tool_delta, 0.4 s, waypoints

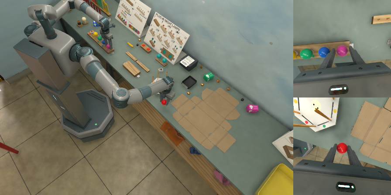R 148 1299 751, 0 100 0, 81 0 -58, 43. L -349 1307 1368, 0 100 0, 70 0 -71, 59. Base. Camera 1364, 1 85 52, 100 -1 0

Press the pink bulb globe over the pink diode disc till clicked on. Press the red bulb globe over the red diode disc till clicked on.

R513467430500500500490 L486458460501500500500 B500500500
